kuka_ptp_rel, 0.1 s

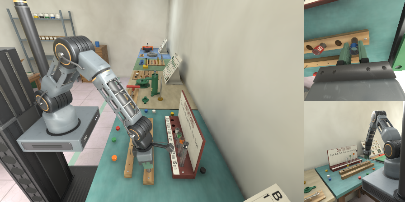R joints 26 37 104 8 30 -32, 502 -203 863, 18 -1 -98, -2 -100 0, 21. Torso joints 493. Base. Camera 496 -596 1388, 3 87 -50, 100 -2 2

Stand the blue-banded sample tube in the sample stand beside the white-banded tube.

PTP_REL {A1 0.00, A2 -1.00, A3 -0.01, A4 -0.23, A5 1.00, A6 0.27}
GRIP(17.5)
